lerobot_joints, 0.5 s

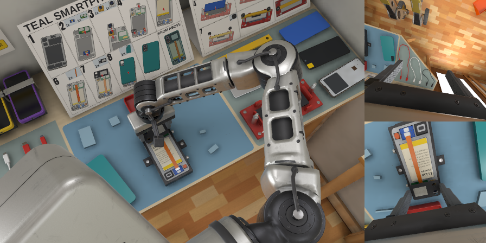R joints 87 40 -112 100 -97 67 -113, 430 -172 48, 0 0 -100, 7 100 0, 71. L joints -20 126 33 129 -58 76 -129, 319 247 288, 0 0 -100, 0 100 0, 110. Torso joints 436. Base. Camera 72 -38 981, 33 -21 -92, -54 -84 0
{"right_j1.pos": 87.0, "right_j2.pos": 39.6, "right_j3.pos": -111.6, "right_j4.pos": 100.4, "right_j5.pos": -96.9, "right_j6.pos": 67.4, "right_j7.pos": -113.2, "right_grip.pos": 64, "left_j1.pos": -19.9, "left_j2.pos": 126.2, "left_j3.pos": 32.9, "left_j4.pos": 128.5, "left_j5.pos": -58.0, "left_j6.pos": 75.7, "left_j7.pos": -129.0, "left_grip.pos": 100, "t1.pos": 435.9, "forward.pos": 0.0, "left.pos": 0.0, "turn_left.pos": 0.0}

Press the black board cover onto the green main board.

{"right_j1.pos": 86.4, "right_j2.pos": 39.4, "right_j3.pos": -111.8, "right_j4.pos": 99.9, "right_j5.pos": -97.3, "right_j6.pos": 66.9, "right_j7.pos": -113.3, "right_grip.pos": 57, "left_j1.pos": -19.9, "left_j2.pos": 126.2, "left_j3.pos": 32.9, "left_j4.pos": 128.5, "left_j5.pos": -58.0, "left_j6.pos": 75.7, "left_j7.pos": -129.0, "left_grip.pos": 100, "t1.pos": 435.9, "forward.pos": -0.2, "left.pos": 0.1, "turn_left.pos": 0.0}
